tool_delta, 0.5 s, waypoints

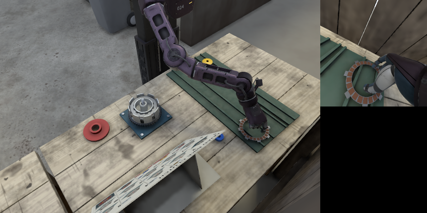R 338 747 489, 13 99 8, 44 2 -90, 32, tips 13 9 105, 18 73 106, 5 34 54, -8 32 50, -18 32 46. Base. Camera 792, -4 78 62, 100 5 0

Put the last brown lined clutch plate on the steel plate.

R496501522497500514501t500500500i500501500m500500500r500500500l501501500 B500500500
